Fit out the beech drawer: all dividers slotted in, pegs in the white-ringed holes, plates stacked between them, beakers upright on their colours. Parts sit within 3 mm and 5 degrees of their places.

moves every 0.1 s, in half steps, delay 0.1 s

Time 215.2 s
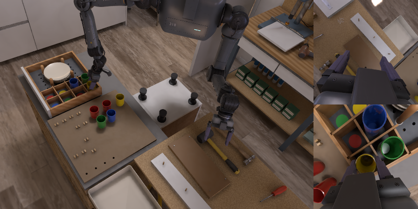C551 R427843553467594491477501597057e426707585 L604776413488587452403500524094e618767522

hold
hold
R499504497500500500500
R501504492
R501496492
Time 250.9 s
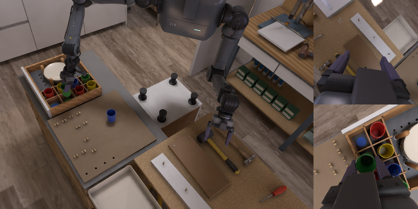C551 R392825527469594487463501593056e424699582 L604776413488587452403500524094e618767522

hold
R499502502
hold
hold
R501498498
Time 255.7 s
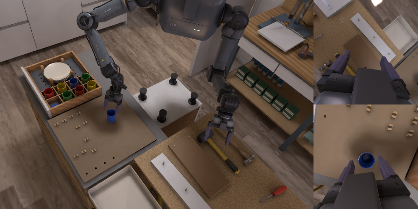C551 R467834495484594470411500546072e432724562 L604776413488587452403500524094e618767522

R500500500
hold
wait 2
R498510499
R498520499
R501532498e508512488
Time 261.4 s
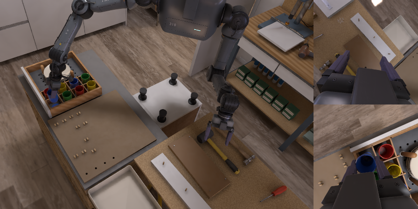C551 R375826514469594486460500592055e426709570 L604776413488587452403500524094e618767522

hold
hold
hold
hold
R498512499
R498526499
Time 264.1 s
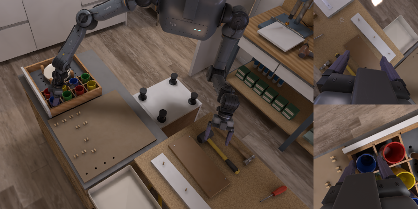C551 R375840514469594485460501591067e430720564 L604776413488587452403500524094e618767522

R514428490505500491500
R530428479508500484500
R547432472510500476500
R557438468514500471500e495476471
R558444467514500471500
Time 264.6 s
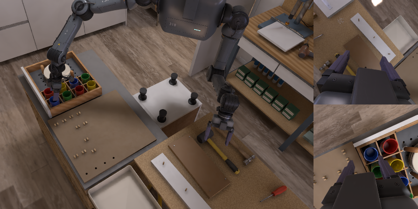C551 R381822510479597490460501592081e426709568 L604776413488587452403500524094e618767522

R551450468511500474500
R539466479509500480500
R523480489506500487500
R513492494
hold
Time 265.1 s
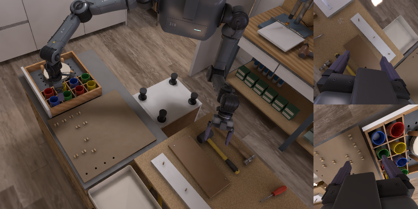C551 R393810503499600499460501591094e426706560 L604776413488587452403500524094e618767522

R500500500
hold
hold
hold
hold
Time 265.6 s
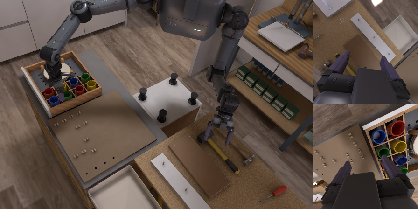C551 R393810503500600499460501591094e426706560 L604776413488587452403500524094e618767522

hold
hold
hold
hold
hold
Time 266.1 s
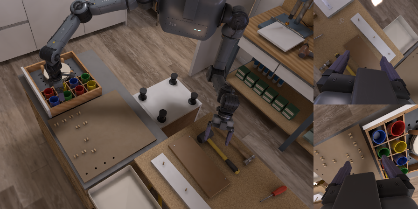C551 R393810503500600499460501591094e426706560 L604776413488587452403500524094e618767522

done
